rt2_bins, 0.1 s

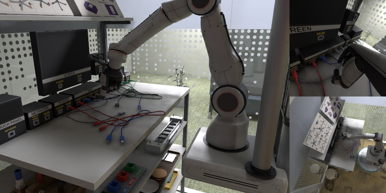R 686 -91 46, 26 14 -96, 49 -87 0, 15, tips 25 41 154, 25 92 156, 9 62 105, -14 57 94, -30 55 85. Base. Camera 2 884 415, 39 -87 -30, -91 -41 -1

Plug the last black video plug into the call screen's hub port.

0 126 126 128 127 129 142 227 128 128 128 128 128 128 128 128 128 128 128 128 128 128 128 128 128 128
